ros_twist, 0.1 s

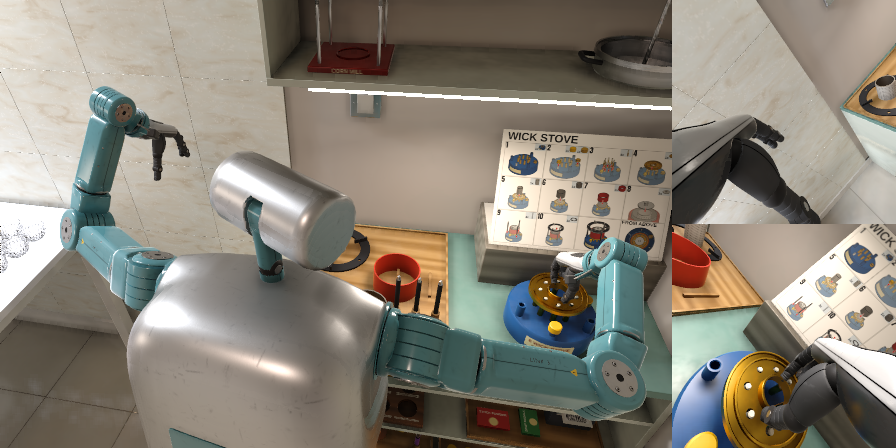R 514 -518 131, 0 0 -100, 93 38 0, 28, tips 16 17 124, 15 75 125, 6 45 63. L 432 449 357, 0 0 -100, -100 0 0, 96, tips 15 12 123, 21 -106 124, 4 -106 125. Base. Camera -368 -271 940, 74 26 -62, 32 -95 -2

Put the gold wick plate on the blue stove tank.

right_twist: {linear: {x: 0.002, y: -0.001, z: -0.021}, angular: {x: 0.00, y: 0.00, z: 0.00}}
right_gripper: {position: 0.012}
right_thumb: {thumb_x: 0.000, thumb_y: 0.000, thumb_z: 0.000}
right_index: {index_x: 0.000, index_y: 0.000, index_z: 0.000}
right_middle: {middle_x: 0.000, middle_y: 0.000, middle_z: 0.000}
left_twist: {linear: {x: 0.000, y: 0.000, z: 0.000}, angular: {x: 0.00, y: 0.00, z: 0.00}}
left_gripper: {position: 0.096}
left_thumb: {thumb_x: 0.000, thumb_y: 0.000, thumb_z: 0.000}
left_index: {index_x: 0.000, index_y: 0.000, index_z: 0.000}
left_middle: {middle_x: 0.000, middle_y: 0.000, middle_z: 0.000}
cmd_vel: {linear: {x: 0.000, y: 0.000}, angular: {z: 0.00}}
